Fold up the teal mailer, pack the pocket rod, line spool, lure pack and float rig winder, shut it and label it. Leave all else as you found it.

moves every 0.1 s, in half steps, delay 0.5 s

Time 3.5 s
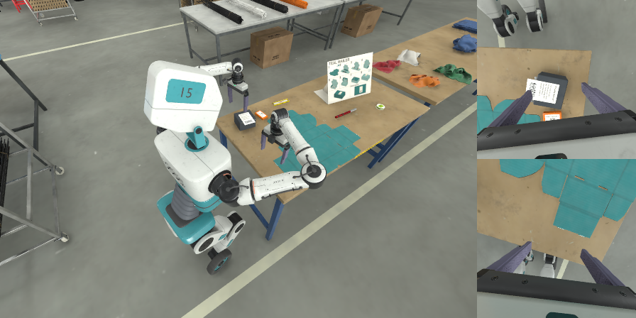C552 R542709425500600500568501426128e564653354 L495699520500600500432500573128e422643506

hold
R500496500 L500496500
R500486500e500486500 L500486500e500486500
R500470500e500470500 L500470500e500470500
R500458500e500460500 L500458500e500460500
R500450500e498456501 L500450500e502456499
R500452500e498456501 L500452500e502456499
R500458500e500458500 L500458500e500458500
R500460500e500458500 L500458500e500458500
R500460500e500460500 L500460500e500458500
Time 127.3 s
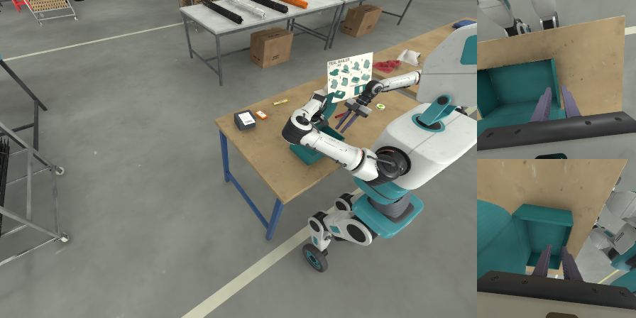C552 R642702466458587474554500416026e743631489 L587705446500600500416500446026e548623383

R505510526524434495500 L528498500501442485500
R505510524526436495500 L527498503501440485500
R503508525526436495500 L527498503499440485500
R502508527523434493500e460486500 L527498503499440485500
R502510529523436493500 L527498503501440487500
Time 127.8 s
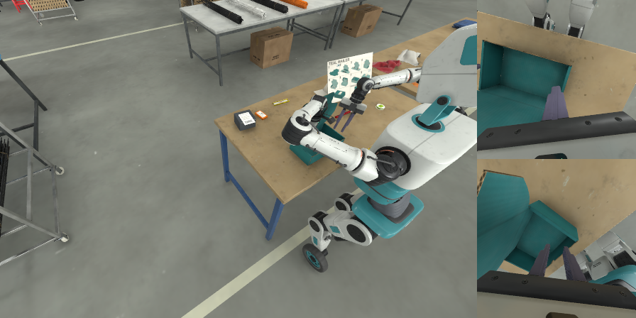C552 R643704471478594474591510460034e730629492 L595705446511599504454509411000e547622381

R502512527524440495500 L525498503501440487500e498490488
R503524520518452497500 L525498503501442487500e502486493
R502542512512470498500 L526498505501442487500
R500558504506486498500 L523498504501440485500
R498566501 L523498504501440485500
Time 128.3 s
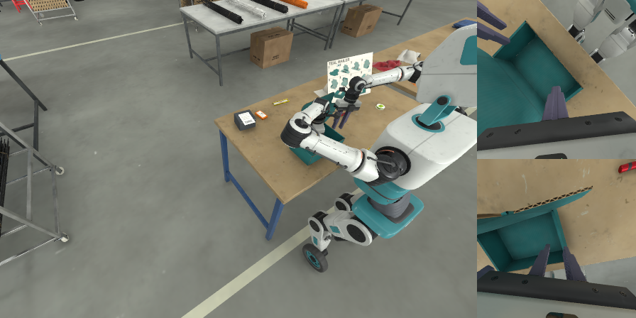C552 R644707478496599488597507524034e720627492 L602704447519597513511511401000e546623378

R500568500 L523498504499440485500
R501570502 L525498503500440487500
R500552500 L518498502500454489500e507486508
R500524500 L507500502500478494500
L500500500
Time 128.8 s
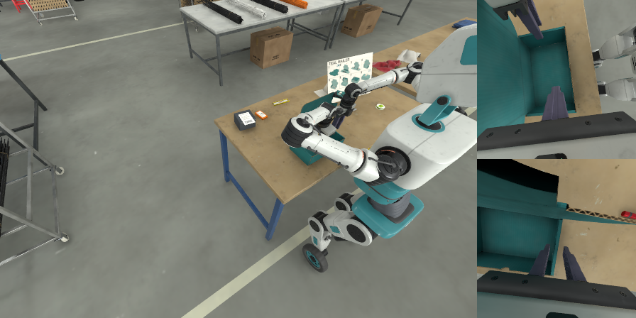C552 R644718482501600500584500554034e715632493 L609704448521594526564507423000e547620377

hold
hold
hold
hold
R500500500500500500496
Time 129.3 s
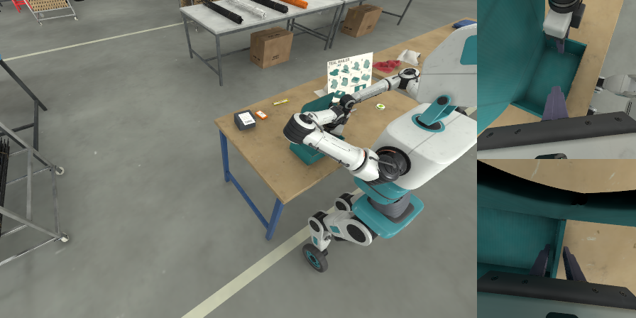C552 R644731482500600500585500553034e713637493 L613703448518593533588500453000e548617378

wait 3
R500500500500500500496
hold
R500500500500500500496
hold
R500500500500500500496
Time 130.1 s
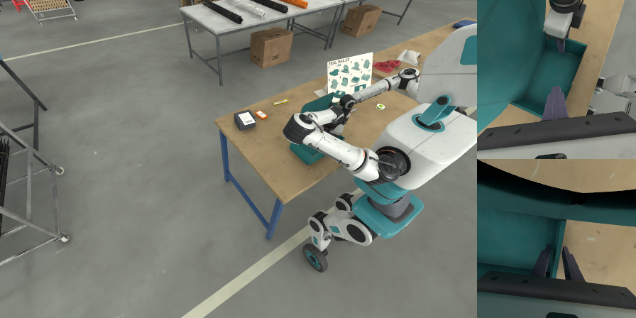C552 R644731482500600500585500553030e714637493 L613703448518593533588500453000e548618378

hold
R500500500500500500496
hold
R500500500500500500496
hold
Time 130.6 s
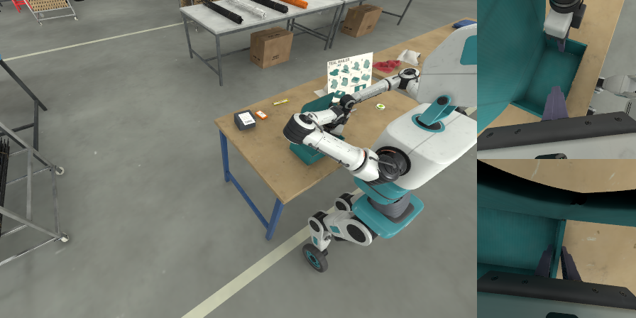C552 R644731482500600500585500553018e714637493 L613703448518593533588500453000e548618378

R500500500500500500497
hold
hold
hold
hold
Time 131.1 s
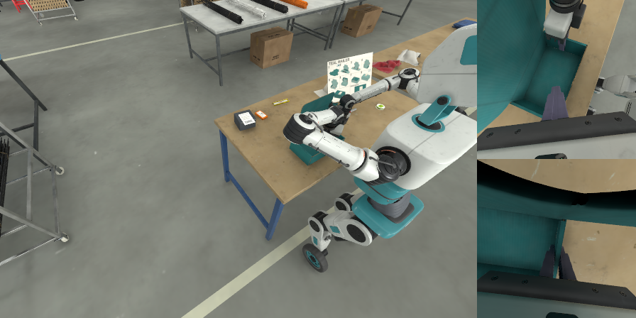C552 R644731482500600500585500553010e714637493 L613703448518593533588500453000e548618378

hold
L536500523509500496500
L574502545518500491500
R502500499 L588504552521500488500
L584502554521500488500e527522560
R500500500 L584502552523500487500e531530561
L586506551524500489500e529544560
L583516550525500486500e527570556
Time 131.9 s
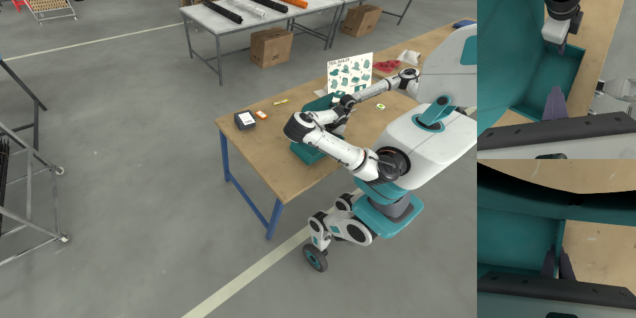C552 R644731482500600500585500553009e714637493 L621704453521590539588500453000e550619384

L573526545525500486500e523588545
L545534528518500491500e511578524
Re496494500 L518536513509500495500e504556511
R500504500e496488500 L503532501e497536499
R500510500e496500500 L497526497502500499500e496522495
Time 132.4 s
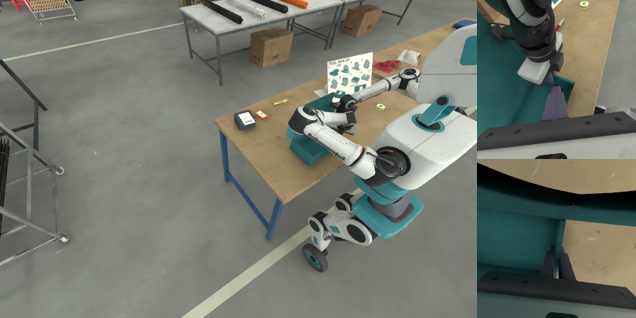C552 R644731482500600500585500553009e714637493 L644706467530577556588500453000e559630401

R500514500 L492526495
R500518500 L490528495
R500522500 L488536496
R500526500 L490542495
R500528500 L490540495
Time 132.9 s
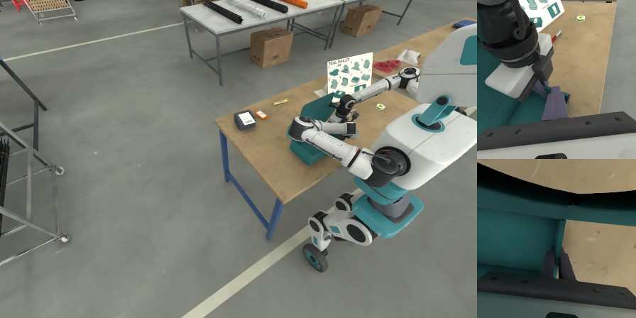C552 R644731482500600500585500553009e713636493 L651714471534570563588500452000e560643405

R500528500
R500530500
R502532499
R502530499 L496526500
hold
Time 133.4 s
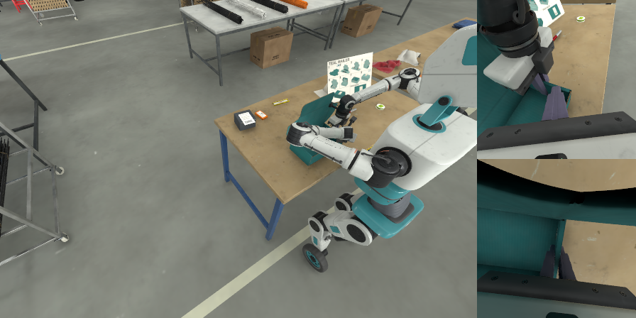C552 R644731482500600500585500553010e713637493 L649716470535568564588500452000e558648402

hold
R502520499 L499500503
R502514499 L503478503e510460515
R502508499 L509454507e510450515
R502504499 L507448506e507452508
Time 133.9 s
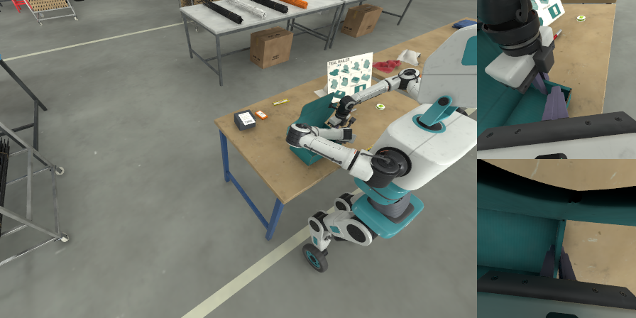C552 R644732482499600501585500553010e713638493 L649717470535568564588500452000e558648402

L503468503e503472503
R502502499 Le503488503
L500500500
hold
hold
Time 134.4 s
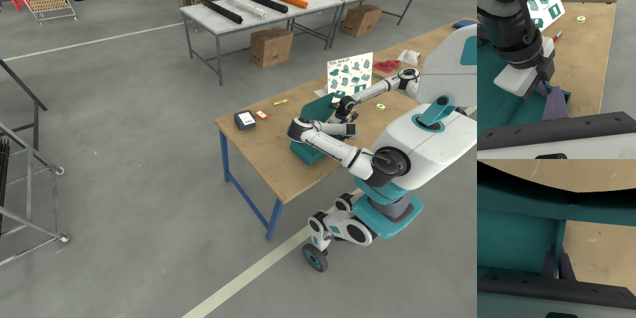C552 R644732482499600501585500553009e713637493 L650709471533571563588500453000e560640404

hold
L504516505
R499504498 L507532506
R499506498 L503534503
R502510499 L497526497
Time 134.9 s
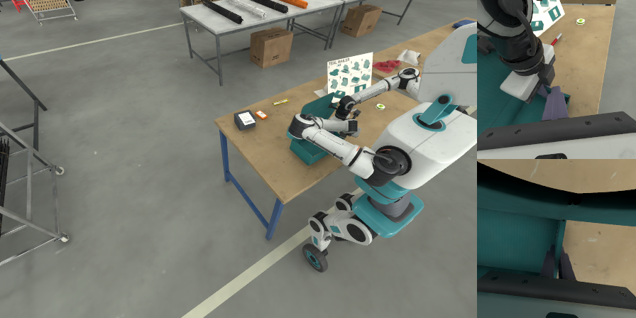C552 R644732482500600500585500553009e713637493 L650708471533571562588500453000e560638404

R502514499 L492524496
R502518499 L489530493
R502522499 L486538492e496514495
R502526499 L486544492e499514498
R502530499 L492540496e505518502
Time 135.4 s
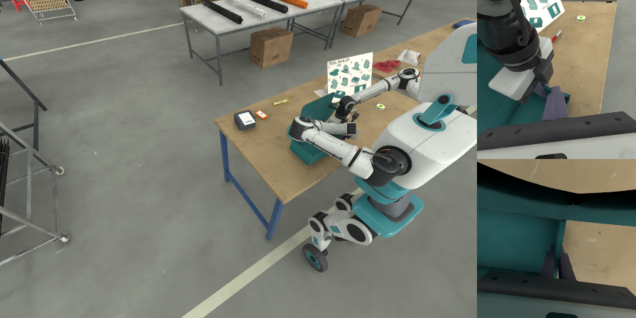C552 R644733482500600501585500553009e713637493 L651714471534570563588500452000e561644405

R502532499 Le507508506
R502532499 L495532498
R501532497
hold
L497528499
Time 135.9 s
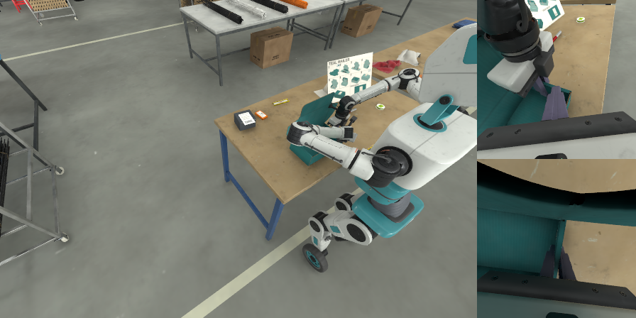C552 R644733482500600501585500553010e713638493 L649716470535568565588500452000e559647402

hold
hold
R501518497 L500504500
R501514497 L503482503
R501508497 L508458505e510452515
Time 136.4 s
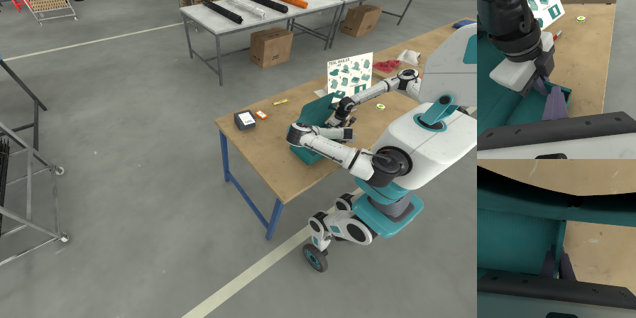C552 R644734482500600501585500553009e713638493 L649717470535568564588500452000e559647402

R501504497e496502500 L508448505e508450510
R501502497 L505468502e504468505
hold
hold
hold
hold
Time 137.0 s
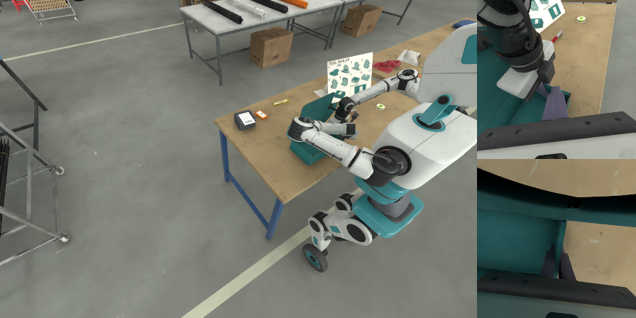C552 R644734482500600501585500553009e713638493 L650709471533570563588500453000e560639404

L503516503
L507532506
R502506499 L503534503
R502510499 L497526499
R502514499 L494522496
R502518499 L492530495
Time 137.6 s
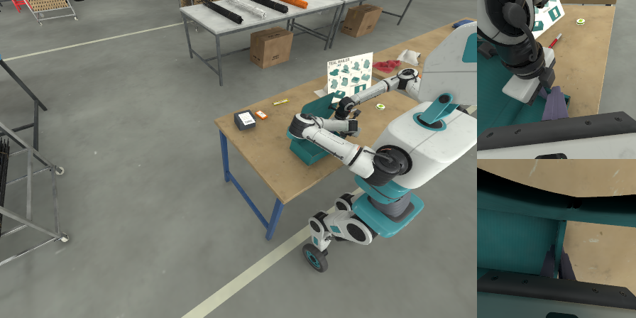C552 R644734482500600501585500553009e712638493 L650708471533571562588500453000e561639405

R502522499 L488538492
R502526499 L486546490
R502530499 L486548490
R502532499
R502532499
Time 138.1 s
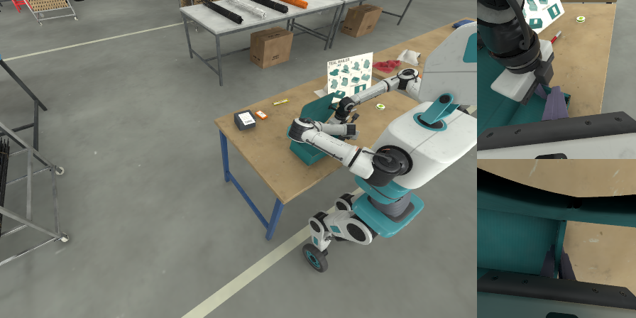C552 R644734482500600501585500553009e712638493 L651714471534569564588500452000e560645404

R502532499 L484548491
Le508500510
hold
hold
hold
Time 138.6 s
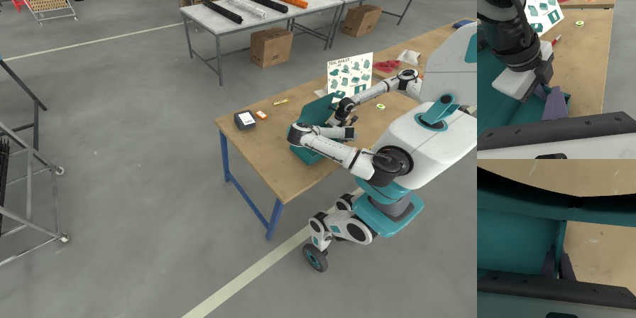C552 R644735482500600501585500553010e712639493 L651714471536566566588500452000e559648402

R502516499 L492516496
R500506500 L498488501e517452523
R500504500 L500482500e515456518
Le507478508
hold
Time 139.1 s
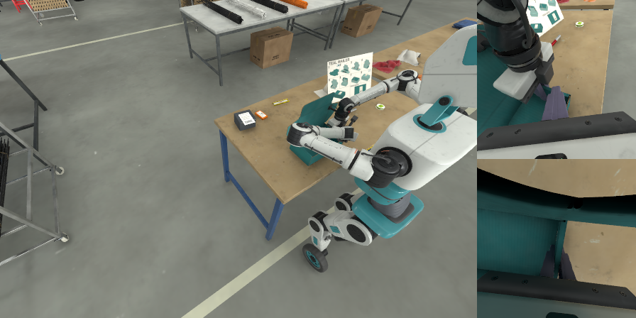C552 R644736482499600501585500553009e712639493 L651714471536566566588500452000e559648402

hold
hold
R500504500499500498517 L474482486499506503526
R500498500 L446464469495514504500e461428448
R500464500 L423470454490522508500e458404428
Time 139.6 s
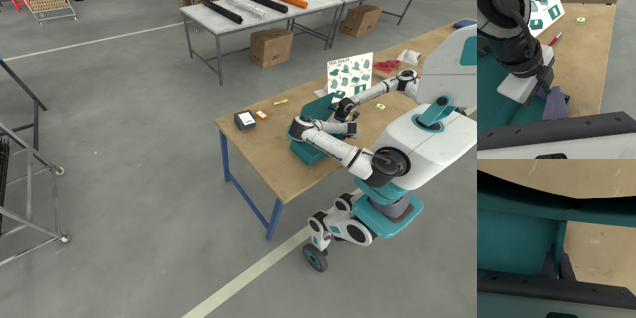C552 R644736482500600501585500553009e713639493 L651712471534570563588500453000e561641405

R500428500 L414484447489528511500e465400417
R500422500 L422490450490526508500e480408424
R500432500 L431492460492522507500
R502440499 L433494465492520507500e492452443
R500438500 L431492464490520508500e470506432
